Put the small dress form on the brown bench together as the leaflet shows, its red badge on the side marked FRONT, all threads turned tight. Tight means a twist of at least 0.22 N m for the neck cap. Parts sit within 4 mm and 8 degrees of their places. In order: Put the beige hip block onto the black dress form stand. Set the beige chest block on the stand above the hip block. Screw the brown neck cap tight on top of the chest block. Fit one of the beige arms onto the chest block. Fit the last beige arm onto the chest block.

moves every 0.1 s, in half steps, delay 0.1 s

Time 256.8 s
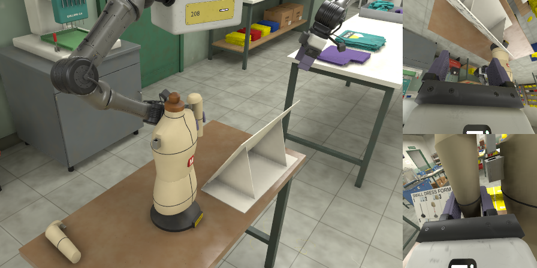C532 R506647505587486453454511412039e417602485 L592613552466594502488498401078e648552620

R502508498500502498500
R500508500
R500508500
R500508500
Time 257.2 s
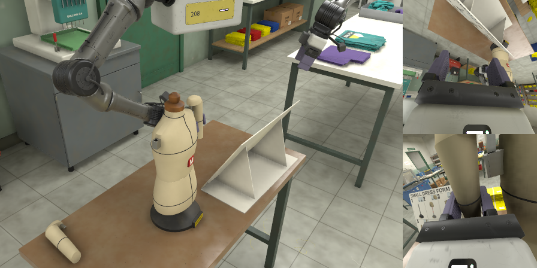C532 R506648504587485453454511412039e417603485 L592613552466594502488498401078e648552620

hold
hold
hold
R498508500
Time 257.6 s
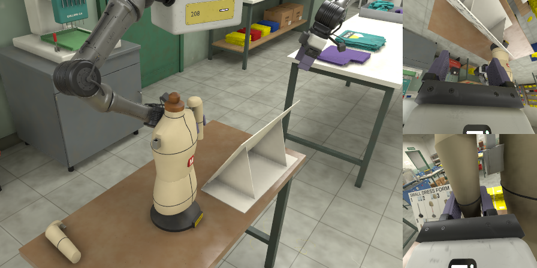C532 R506649504587485453454511412039e418604485 L592613552466594502488498401078e648552620

R500516500
R500520500
R500518500
R498510500
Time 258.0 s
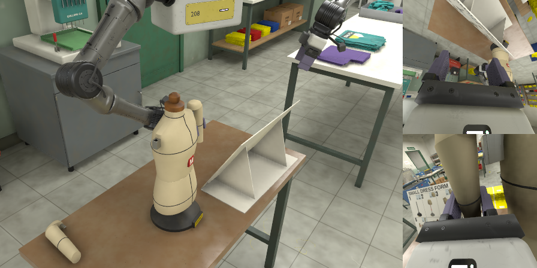C532 R506652504587485453454511412039e419605486 L592613552466594502488498401078e648552620

R498504500
hold
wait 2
R500500500500500500515
hold
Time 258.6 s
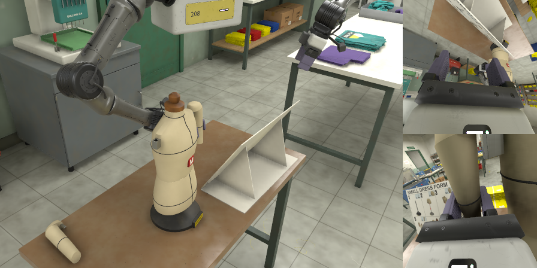C532 R506653504587485453454511412039e419606486 L592613552466594502488498401078e648552620

hold
hold
hold
hold
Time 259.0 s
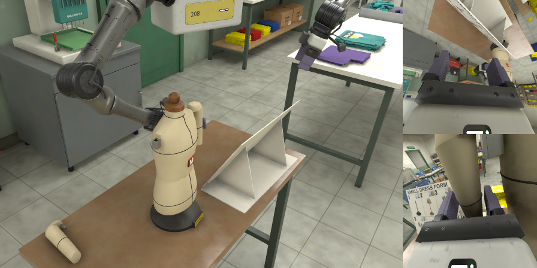C532 R506653504587485453454511412054e419606486 L592613552466594502488498401078e648552620

R487502508 L502496500
R463506520 L504490501
R447510538e480504515 L507486505
R449514552e487512518 L509482507
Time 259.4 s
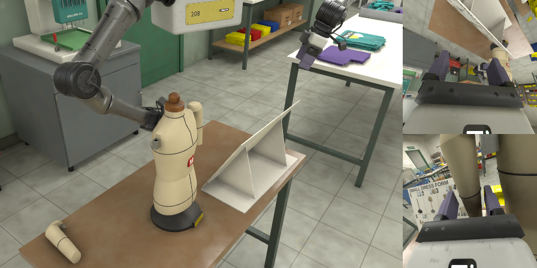C532 R499654509587485453454511412054e416606488 L593612552466594502488498401078e648552621

R476514570e502532526 L513476506
R511514587e523554533 L515472506
R535514598e542568540 L515472508
R545514600e549572545 L517470507
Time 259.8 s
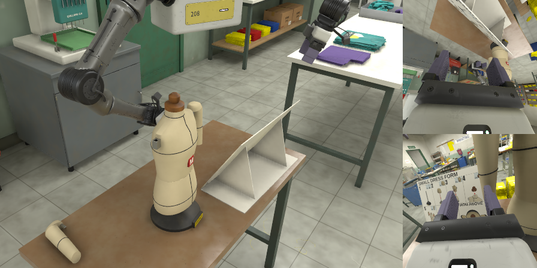C532 R498657524587485453454511412054e417612493 L596607553466594502488498401078e648550624

R547512600e552570553 L515468508
R547512600e551566559 L515468508
R545512600e552562565 L515470508
R545514600e553560569 L515474506
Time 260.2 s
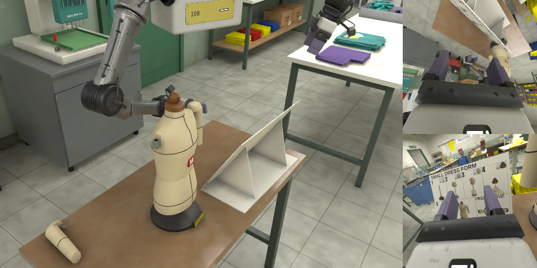C532 R510660548587485452454511412054e431631508 L599599555466594502488498401078e647547629

R545514600e552554575 L513474506
R547512598e552548579 L511478506
R542512591e548540574 L509482505
R536510576e538530565 L507486503
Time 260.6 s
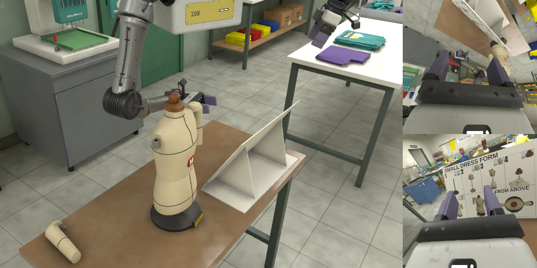C532 R519663570587485452454511412054e442642524 L602594557466594502488498401078e647546632

R524506549e525516545 L504492501
R509502521e511506519
L500500498
hold
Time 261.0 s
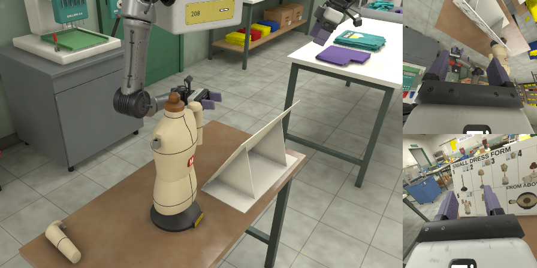C532 R522664576587485453454511412054e446644530 L603593557466594502488498401078e647546632

hold
R502504500 L500504500
R500516500e500516500 L500514500e500514500
R500530500e500532500 L500530500e500532500
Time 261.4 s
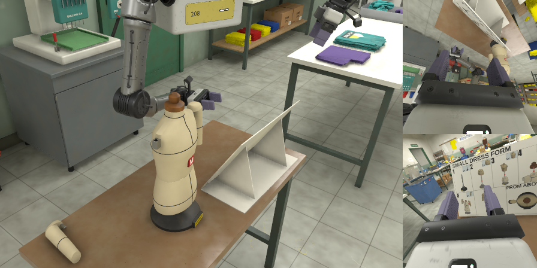C532 R523664576587485453454511412054e446644530 L603594557466594502488498401078e647546632

R498542500e500542502 L500544502e500542500
R500552500e501542504 L500552500e500546500
R500548500e501542504 L500548500e500544500
R500542500e500542502 L500542500e500540500
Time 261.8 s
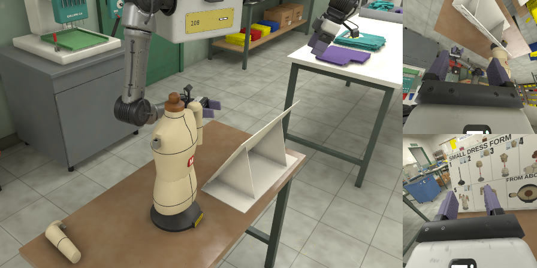C532 R522675576587485453454511412054e446652530 L603604557466594502488498401078e647554632

R500542500e500542500 L500540500e500540500
R500540500e500542500 L500540500e500542500
R500540500e500542500 L500540500e500542500
R500540500e500542500 L500540500e500542500
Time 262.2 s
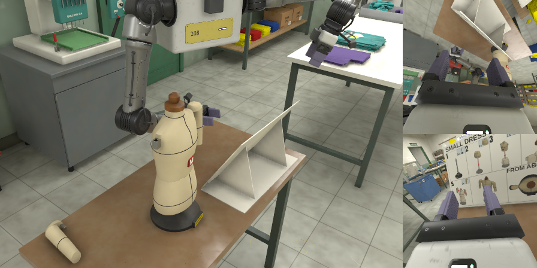C532 R522685576587485453454511412054e446663531 L603614557466594502488498401078e647566632

R500532500e500540498 L500532500e500538500
R500518500e499530496 L500518500e500526500
L500506500
hold
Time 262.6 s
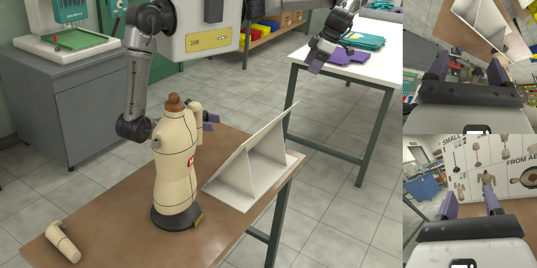C532 R522689576587485453454511412054e445670530 L602618557466594502488498401078e647571632

hold
hold
hold
R494504489505510503510
R488506475511520506500
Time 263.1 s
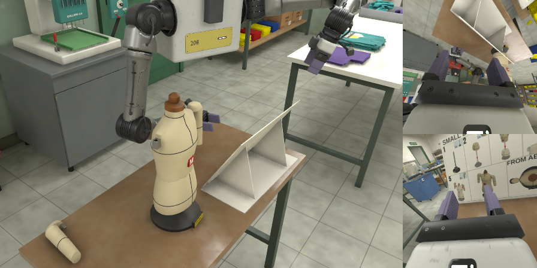C532 R522689576587485452453511412054e445669531 L603618557466594502488498401078e647571632

R483508468513526508500
R482510464516530510500
R480508463518532509500e464500530
R478508461517532507500e456498533
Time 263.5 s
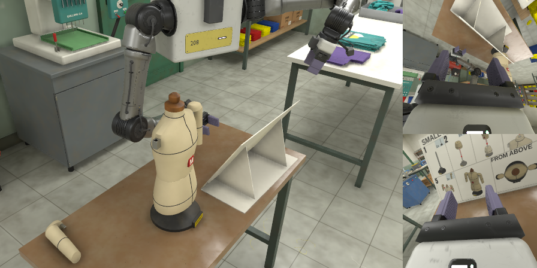C532 R519691569575497434436516425064e439669535 L603618557466594502488498401078e647571632

R474510459517532507500e451496538
R473510456517532507500e455496535
R471510454519532505500e455494535
R467510452519532503500e460492528
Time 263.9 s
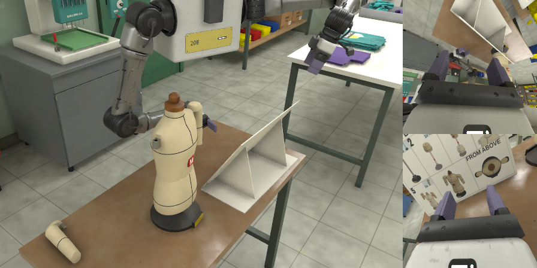C532 R514693561560509420421520443064e431669541 L602618557466594502488498401078e647571632

R462508451518532501500e465490521
R462508449518532501500e463488526
R462508447520532499500e465488520
R458510448520532497500e465488520
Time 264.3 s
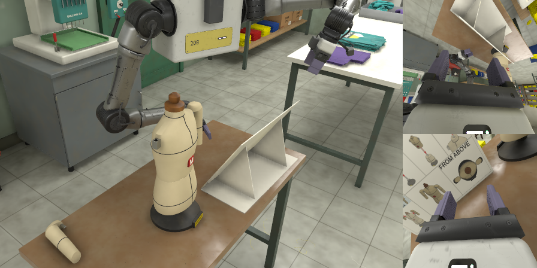C532 R505695548536524410408526470064e421666547 L603618557466594502488498401078e647571632

R455508444517532495500e463486520
R455508444517532493500
R453508444519530491500
R453508442519530491500
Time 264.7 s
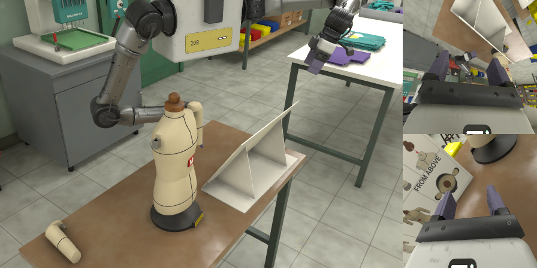C532 R496697536515536408406533497064e413663548 L602618557466594502488498401078e647571632

R451506443519530489500
R451506443518530487500
R451506443516530487500
R453506442516530485500
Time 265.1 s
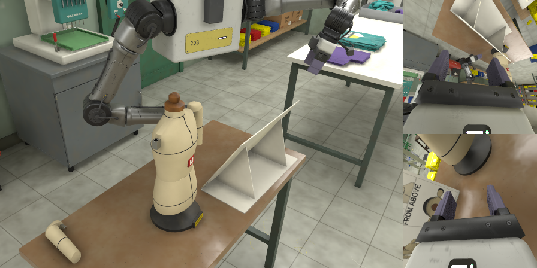C532 R485698523499548412411539523064e407659545 L603618557466594502488498401078e647571632

R451508445516530483500
R451506445516530483500e472476474
R453506444516528483500
R453506444513528482500
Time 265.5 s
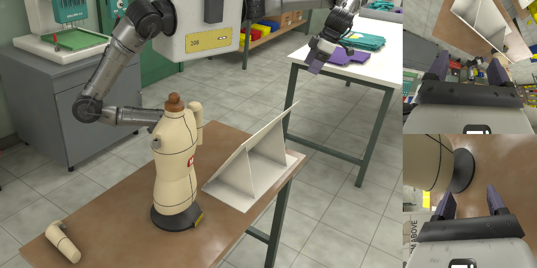C532 R474700511486559421424545547064e401653540 L603618557466594502488498401078e647571632

R454506448513528480500
R452504451513528480500
R454504448513528480500
R456504448513528480500
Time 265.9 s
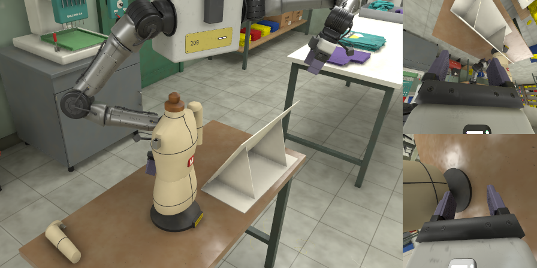C532 R464701499480570431444549566064e394647536 L603618557466594502488498401078e647571632

R456504448511528480500
R456506450511528480500
R456506450513528480500
R456504448513528480500
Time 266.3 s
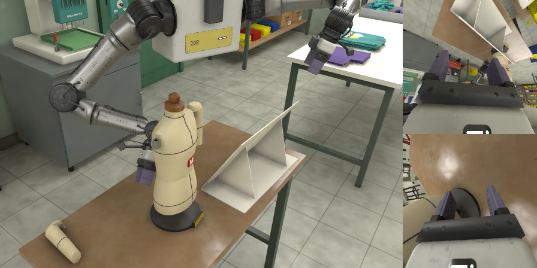C532 R455702488478579442467550580064e388640532 L603618557466594502488498401078e647571632

R456504448513528480500
R456504450513528478500
R456504450511528478500
R456504448511528480500
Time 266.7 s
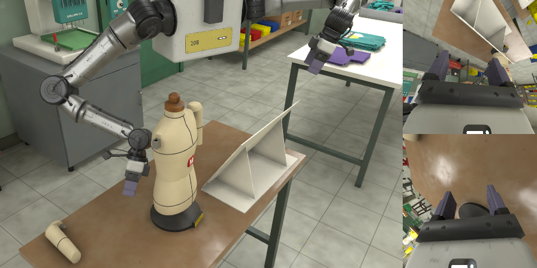C532 R445703477481587455493544589064e384633528 L603618557466594502488498401078e647571632

R455504446513526480500
R455504446513526480500
R453504444513528480500
R453504444513528478500
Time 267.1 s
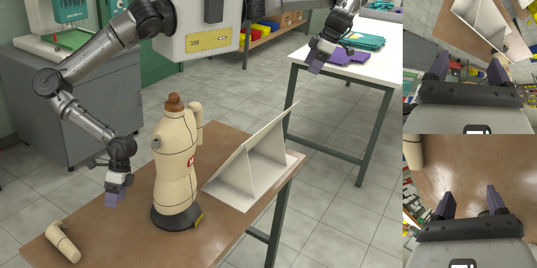C532 R435704465487594467518535592064e381627525 L602618557466594502488498401078e647571632

R453502440511528478500
R453502440511528480500
R450504439513528480500
R448504435513528480500
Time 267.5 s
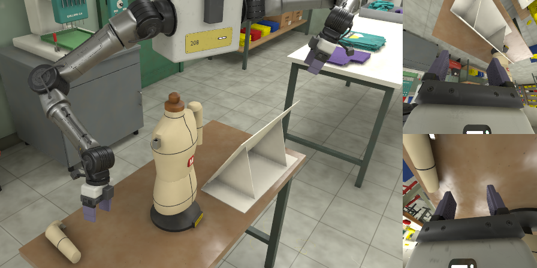C532 R426705454495597477540523589064e381625521 L602618557466594502488498401078e647571632

R447502431511528480500
R447502433511526480500
R453504440511524482500
R460504451508520487500
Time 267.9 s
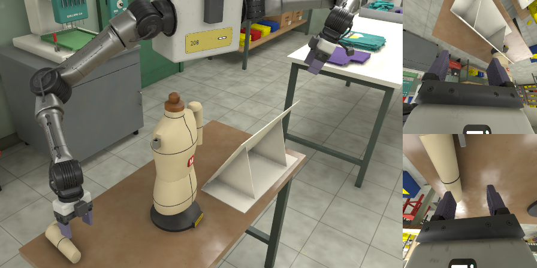C532 R414706439506599486560507580064e385626515 L602618557466594502488498401078e647571632

R477502471505510493500
R491502491
R498500500500500500500
hold
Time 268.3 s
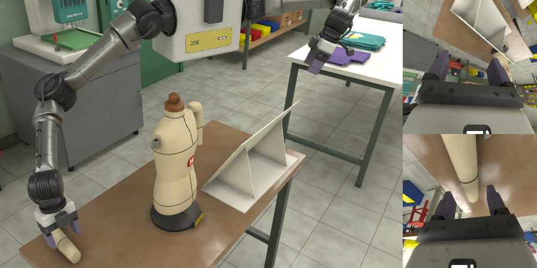C532 R409706432512599490567500574064e389628511 L603618557466594502488498401078e647571632

hold
hold
Re497492496
Re492476487
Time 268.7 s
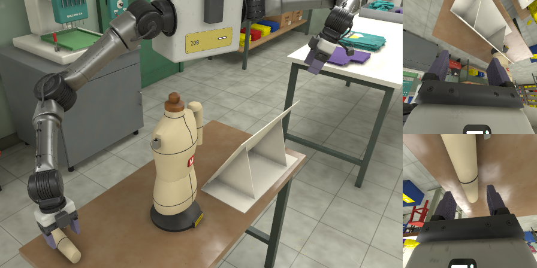C532 R409706432512599490567500574064e389628511 L603618557466594502488498401078e647571632

R500500498e489462479
Re490460475
Re492462477
Re495464479
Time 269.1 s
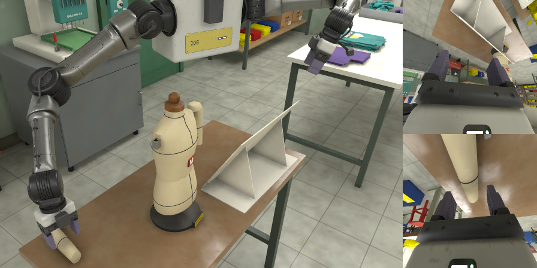C532 R409706432512599490567500574064e387620506 L602618557466594502488498401078e647571632

Re497466478
Re499472482
hold
hold
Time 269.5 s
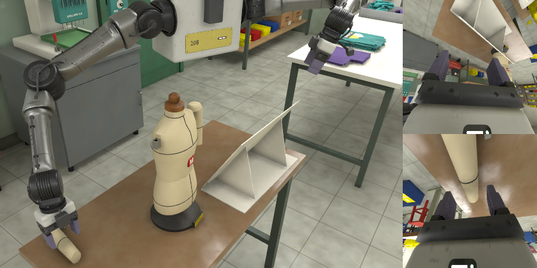C532 R409706432512599489567500574064e387615503 L603618557466594502488498401078e647571632

hold
hold
hold
R500514502
R500530502
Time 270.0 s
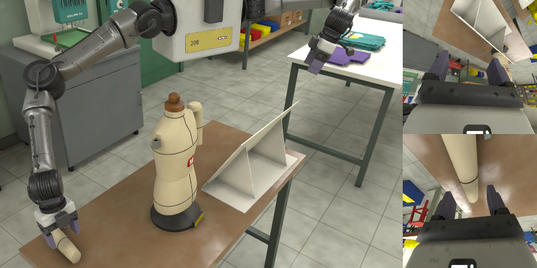C532 R409706432512599489567500574064e387615503 L602618557466594502488498401078e647571632

R502544502
R500552500
R500548500
R500538500
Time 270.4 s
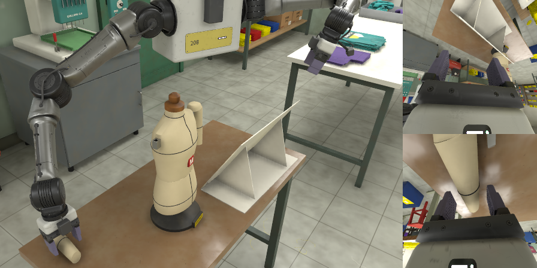C532 R409716432512599490567499574064e392624503 L603618557466594502488498401078e647571632

R500522500
hold
hold
R500502500500500500464
